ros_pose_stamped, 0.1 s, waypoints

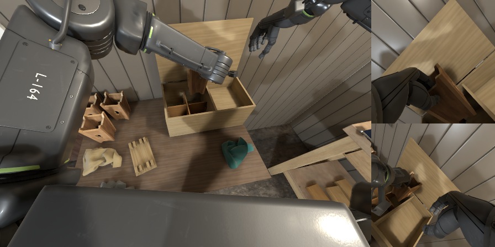R 543 -206 402, 0 0 -100, 92 40 0, 30, tips 13 18 104, 17 61 105, 4 61 105, -11 61 102, -23 63 92. L 594 -38 276, 36 12 -93, -91 -20 -37, 4, tips 12 -31 103, 19 -47 105, 5 -48 105, -9 -36 47, -18 -35 43. Base. Head 3 57. Camera 124 2 612, 54 3 -84, 5 -100 0
right_pose: {position: {x: 0.5434, y: -0.2064, z: 0.4016}, orientation: {x: 0.549, y: 0.836, z: 0.002, w: 0.000}}
right_gripper: {position: 0.0304}
right_thumb: {thumb_x: 0.0126, thumb_y: 0.0179, thumb_z: 0.1045}
right_index: {index_x: 0.0173, index_y: 0.0608, index_z: 0.1050}
right_middle: {middle_x: 0.0037, middle_y: 0.0612, middle_z: 0.1052}
right_ring: {ring_x: -0.0109, ring_y: 0.0612, ring_z: 0.1024}
right_little: {little_x: -0.0234, little_y: 0.0631, little_z: 0.0916}
left_pose: {position: {x: 0.5935, y: -0.0383, z: 0.2756}, orientation: {x: -0.769, y: 0.610, z: -0.104, w: 0.160}}
left_gripper: {position: 0.0042}
left_thumb: {thumb_x: 0.0118, thumb_y: -0.0311, thumb_z: 0.1033}
left_index: {index_x: 0.0191, index_y: -0.0475, index_z: 0.1054}
left_middle: {middle_x: 0.0049, middle_y: -0.0484, middle_z: 0.1053}
left_ring: {ring_x: -0.0086, ring_y: -0.0358, ring_z: 0.0470}
left_little: {little_x: -0.0183, little_y: -0.0348, little_z: 0.0428}
base: {forward: 0.0000, left: 0.0000, turn_left: 0.000}
head: {pan: 0.051, tilt: 1.002}

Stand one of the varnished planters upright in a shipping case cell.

right_pose: {position: {x: 0.5432, y: -0.2063, z: 0.4018}, orientation: {x: 0.553, y: 0.833, z: 0.005, w: 0.002}}
right_gripper: {position: 0.0302}
right_thumb: {thumb_x: 0.0126, thumb_y: 0.0182, thumb_z: 0.1044}
right_index: {index_x: 0.0183, index_y: 0.0609, index_z: 0.1050}
right_ring: {ring_x: -0.0108, ring_y: 0.0608, ring_z: 0.1023}
right_little: {little_x: -0.0243, little_y: 0.0635, little_z: 0.0918}
left_pose: {position: {x: 0.5945, y: -0.0380, z: 0.2421}, orientation: {x: -0.782, y: 0.598, z: -0.100, w: 0.147}}
left_gripper: {position: 0.0000}
left_thumb: {thumb_x: 0.0129, thumb_y: -0.0436, thumb_z: 0.0986}
left_index: {index_x: 0.0175, index_y: -0.0372, index_z: 0.1013}
left_middle: {middle_x: 0.0045, middle_y: -0.0397, middle_z: 0.1006}
left_ring: {ring_x: -0.0089, ring_y: -0.0352, ring_z: 0.0476}
left_little: {little_x: -0.0179, little_y: -0.0348, little_z: 0.0428}
base: {forward: -0.0002, left: 0.0001, turn_left: 0.000}
head: {pan: 0.051, tilt: 0.997}
